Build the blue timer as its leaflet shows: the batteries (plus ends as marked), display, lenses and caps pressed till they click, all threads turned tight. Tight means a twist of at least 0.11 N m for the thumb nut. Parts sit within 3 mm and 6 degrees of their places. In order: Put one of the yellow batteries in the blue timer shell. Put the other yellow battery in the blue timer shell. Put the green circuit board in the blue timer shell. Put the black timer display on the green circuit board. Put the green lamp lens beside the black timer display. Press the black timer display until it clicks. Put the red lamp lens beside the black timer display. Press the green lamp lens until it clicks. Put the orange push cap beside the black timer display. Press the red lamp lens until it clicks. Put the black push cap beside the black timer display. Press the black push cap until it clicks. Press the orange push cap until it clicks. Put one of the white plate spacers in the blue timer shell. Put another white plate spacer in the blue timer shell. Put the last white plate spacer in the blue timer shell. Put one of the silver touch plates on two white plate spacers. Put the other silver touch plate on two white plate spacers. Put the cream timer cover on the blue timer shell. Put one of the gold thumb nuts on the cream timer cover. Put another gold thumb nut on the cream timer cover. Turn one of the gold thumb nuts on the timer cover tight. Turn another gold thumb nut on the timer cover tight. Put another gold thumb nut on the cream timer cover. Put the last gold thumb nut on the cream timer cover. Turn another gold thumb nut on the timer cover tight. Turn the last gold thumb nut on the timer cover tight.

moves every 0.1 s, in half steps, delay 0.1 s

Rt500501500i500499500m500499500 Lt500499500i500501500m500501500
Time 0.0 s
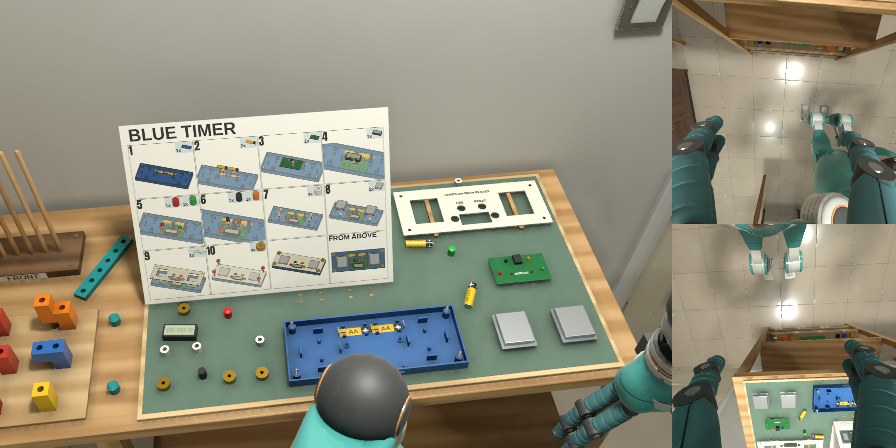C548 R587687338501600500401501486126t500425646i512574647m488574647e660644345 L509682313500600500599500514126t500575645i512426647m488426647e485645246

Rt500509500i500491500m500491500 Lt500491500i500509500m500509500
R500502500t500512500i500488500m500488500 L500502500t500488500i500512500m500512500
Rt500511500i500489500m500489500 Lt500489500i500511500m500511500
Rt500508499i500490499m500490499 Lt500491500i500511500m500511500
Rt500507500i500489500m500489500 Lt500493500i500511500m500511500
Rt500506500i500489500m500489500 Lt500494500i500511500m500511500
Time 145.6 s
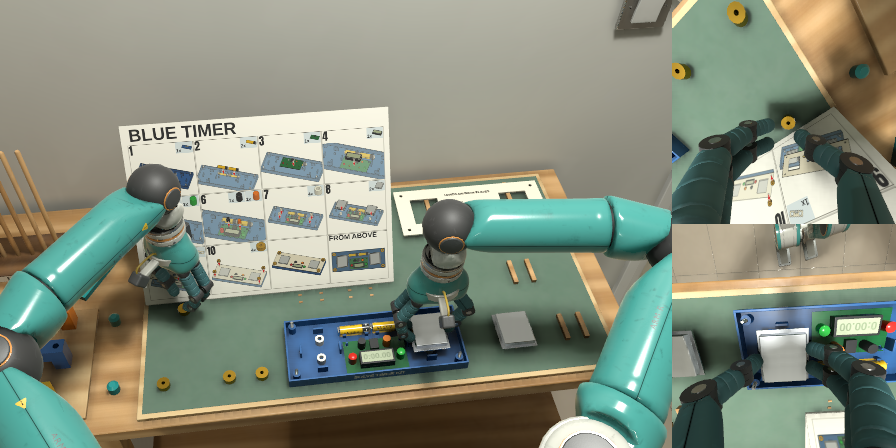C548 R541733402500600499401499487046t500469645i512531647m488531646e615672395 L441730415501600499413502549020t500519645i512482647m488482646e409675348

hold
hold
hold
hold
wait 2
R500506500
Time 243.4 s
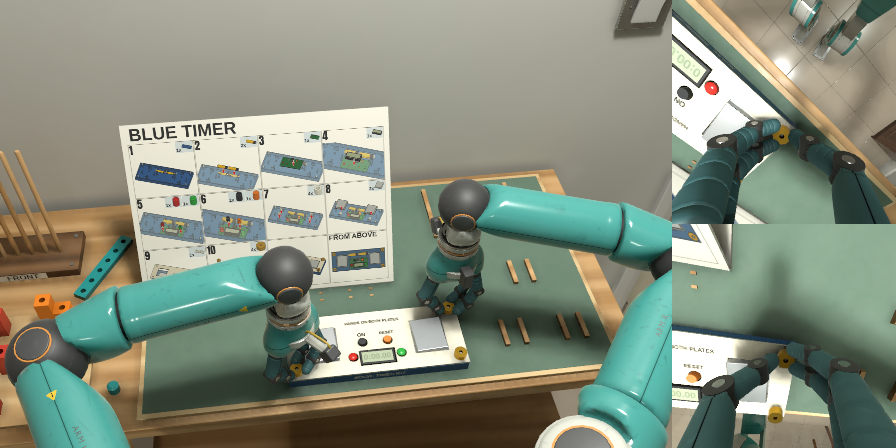C548 R550734414503600500594497533008t500486646i512511647m488512647e619680394 L488733384501600503434503425008t500513645i512488647m488488647e418685357

hold
hold
R500498500500500500500t500507497i500494498m500493497 L502498499t500492497i500506498m500506498
R500496500500496500500t500502499i500498499m500497499 L502496499500496500500t500497499i500502499m500502499
R500494500500478500500t500499500i500501500m500501500 L502494499500476500500t500501500i500499500m500499500
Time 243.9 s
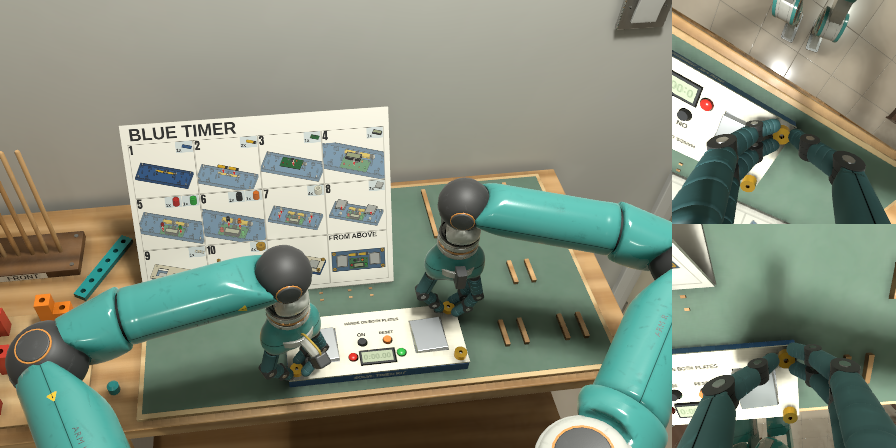C548 R549734414503600499599497511008t500486646i512511647m488512647e619680394 L488733385501600502419502442008t500513646i512488647m488488647e418685358

R499490498500454500500t500498500i500502500m500502500 L502492499500450500500t500502500i500498500m500498500e502484499
R501492497500424500500t500497500i500503500m500504500 L502492499500422500500t500503500i500497500m500497500e502482499
R501496497500402500500t500496500i500503500m500504500e505498496 L501496497500398500500t500503500i500496500m500496500e501482497
R502500499500394500500t500497500 L502500499500388500500
R502500499500394500500i500502500 L503498501500388500500
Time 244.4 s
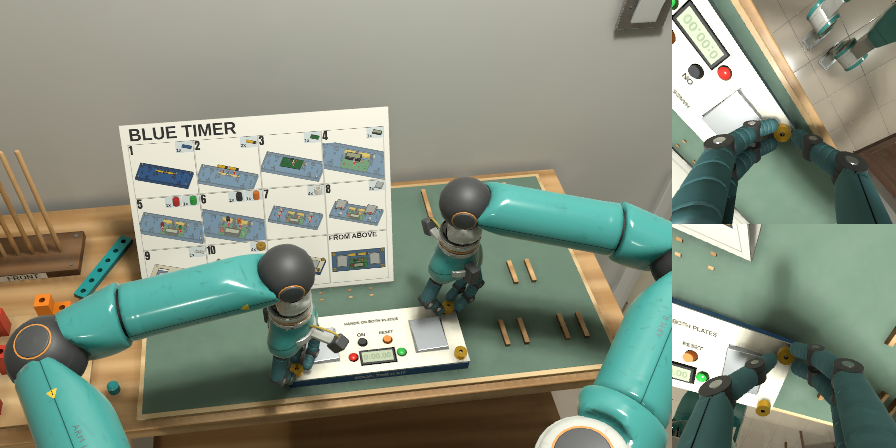C548 R550733414503600501579497561015t500483646i512515647m488516647e620680394 L489731384500600503463503407015t500517646i512485647m488485647e419682357

R504502498500392500500i500502500 L503500501500386500500
R504500498500392500500 L502500499500386500500e507482501
R502500499500392500500 L500500500500386500500t500500499
R503500501500392500500i500500499 L501500502500386500500
R501500502500392500500e506496495 L502502504500388500500
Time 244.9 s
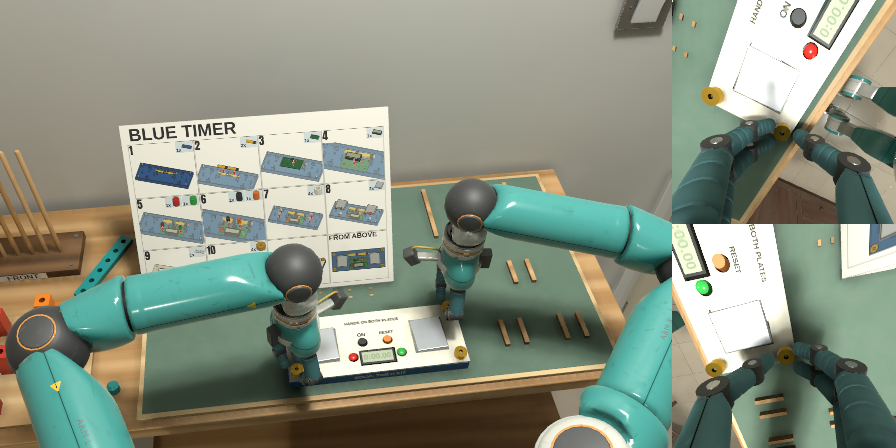C548 R550732414501600502490498599019t500481646i512518647m488518647e621681393 L489731384497600503564504423019t500519646i512483647m488483647e420678358

R503500501500392500500 L502500504500388500500
R501500502500392500500 L501500502500386500500e506482499
R501500502500392500500 L501500502500386500500
R501500502500392500500 L497500504500386500500
R501500502500392500500 L497500504500386500500
